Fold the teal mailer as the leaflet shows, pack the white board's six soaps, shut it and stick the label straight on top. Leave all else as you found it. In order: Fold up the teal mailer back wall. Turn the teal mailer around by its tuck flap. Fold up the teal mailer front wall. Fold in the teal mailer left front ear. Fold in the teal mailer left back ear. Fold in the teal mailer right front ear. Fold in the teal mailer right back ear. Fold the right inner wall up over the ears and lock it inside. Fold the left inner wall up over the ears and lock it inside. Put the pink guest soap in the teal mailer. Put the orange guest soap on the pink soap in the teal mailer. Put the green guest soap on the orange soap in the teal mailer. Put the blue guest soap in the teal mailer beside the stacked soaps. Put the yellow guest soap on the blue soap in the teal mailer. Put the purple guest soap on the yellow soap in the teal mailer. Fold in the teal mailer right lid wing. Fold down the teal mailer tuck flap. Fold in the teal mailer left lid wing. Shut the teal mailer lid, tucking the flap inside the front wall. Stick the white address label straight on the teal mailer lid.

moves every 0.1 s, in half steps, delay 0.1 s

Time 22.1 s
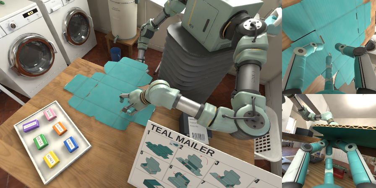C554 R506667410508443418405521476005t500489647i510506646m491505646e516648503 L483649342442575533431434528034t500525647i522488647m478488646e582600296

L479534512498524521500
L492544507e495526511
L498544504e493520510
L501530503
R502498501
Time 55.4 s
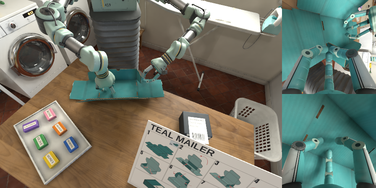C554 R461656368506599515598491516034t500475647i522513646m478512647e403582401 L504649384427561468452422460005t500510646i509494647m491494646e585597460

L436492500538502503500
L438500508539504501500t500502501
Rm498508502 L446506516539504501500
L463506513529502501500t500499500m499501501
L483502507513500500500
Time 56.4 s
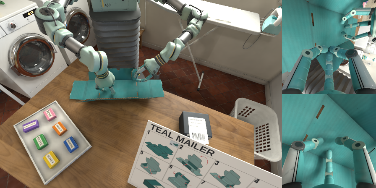C554 R461656368506599515598491516034t500475646i522513646m478513646e402582401 L498649384426564477453427450005t500511647i509494647m491495647e580596453

L564512509461498494500
L562510486479494497500
L559502451502488496500
L559494420519484498500
Rt500491503 L557492410527482500500
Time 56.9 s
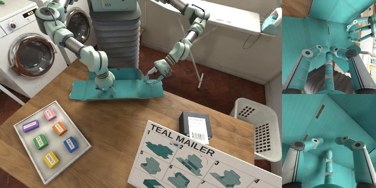C554 R461656368506599515598491516034t500475646i522513646m478513646e403582401 L514650377430562463453422458006t500511647i509494647m491495647e585598460

Rm497508502 L556494407529480501500
L552494412527480500500
L535496437519486498500
Rm497507503 L518498469510492498500
Rm497507503 L504498493
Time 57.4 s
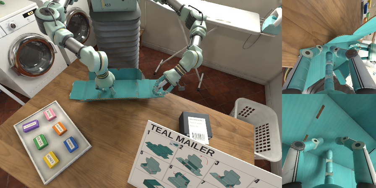C554 R461656368506599515598492516034t500476646i522513646m478513646e403582401 L524650361434567467459431441006t500511647i509494647m491495647e577596449

hold
hold
hold
L503514470513492500500
L507528441525484499500
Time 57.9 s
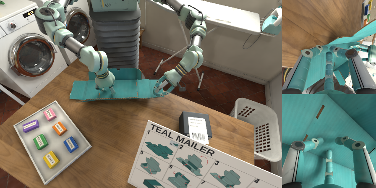C554 R461656368506599515598491516034t500475646i522513646m478513646e402582401 L525651360435569467460432439006t500511647i509494647m491495647e575595447

L494530426530480499500
Rm496507503 L475522437526482497500
L451510463517488497500
L438504485
L449496509503498499500
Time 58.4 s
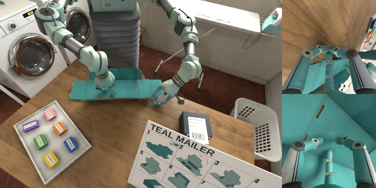C554 R461656368506599515598491516034t500475646i522513646m478513646e402582401 L520656348440575472467445424004t500511647i510494647m495494645e558595434

L465490525501504503500
L474486545500510504500m490499504
Rt500493503 L475484559499516506500m487498506e541492525
L470484566501520507500m485497506
Rm495507503 L466486561501518507500m484497506
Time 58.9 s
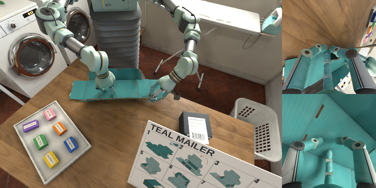C554 R461656368506599515598492516034t500475646i522513646m479513646e403582401 L516653357435573477463444426005t500511647i511494647m494494646e566593439

Rt500493503 L460484550502514505500m487500504
L455478538500510504500
L447476523501508503500m495502501
Rm494505503 L441480511m498501500
L436486500m500501500
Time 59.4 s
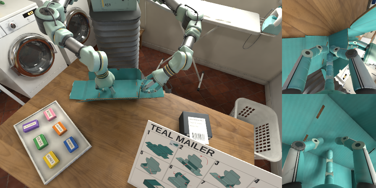C554 R460656368506599515598492516034t500476646i522513646m479514647e402582401 L505649365432571483459443429010t500511647i510494647m484494649e568592440

L436494489m501501499
Rm494504503 L441502480m503501499
Rt500492503 L448508475t500501500m506500498
L465508481
L485502490m504500499
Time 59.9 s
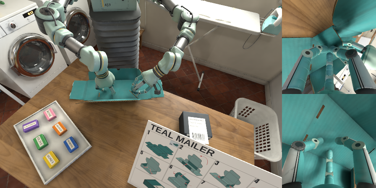C554 R461656368506599515598492516034t500476646i522513646m479514647e403582401 L494649362432571483458443429007t500510646i510494647m489494647e561593435

Rm493504503 L510494507t500502501
L530488521
Rm493503503 L551490527t500502501
L562496524
L567504513
